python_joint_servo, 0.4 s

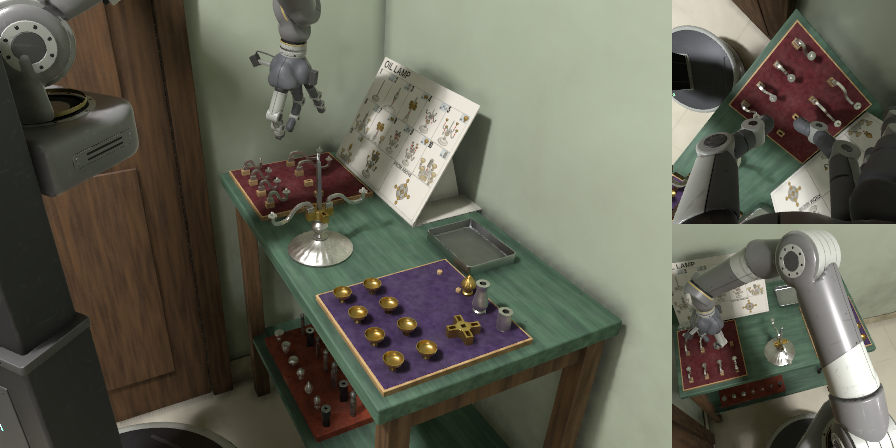R joints 34 54 34 94 -40 51 -6, 638 -64 178, -1 15 -99, 100 1 -1, 26, tips 0 -26 176, 30 124 157, 0 23 178, -30 124 157. Torso joints 919. Base. Camera -516 -772 712, 77 38 -51, 44 -90 -1
arm.servo_j([0.601, 0.935, 0.586, 1.634, -0.697, 0.887, -0.108])
arm.gripper.move(0.026)
arm.move_thumb(0.000, -0.026, 0.176)
arm.move_index(0.030, 0.124, 0.157)
arm.move_middle(0.000, 0.023, 0.178)
arm.move_ring(-0.030, 0.124, 0.157)
torso.move(0.919)
base.move(0.000, 0.000, 0.000)

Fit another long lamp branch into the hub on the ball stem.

arm.servo_j([0.550, 1.070, 0.607, 1.432, -0.782, 1.028, -0.433])
arm.move_thumb(0.000, -0.027, 0.176)
arm.move_index(0.030, 0.124, 0.158)
arm.move_middle(0.000, 0.024, 0.178)
arm.move_ring(-0.030, 0.124, 0.158)
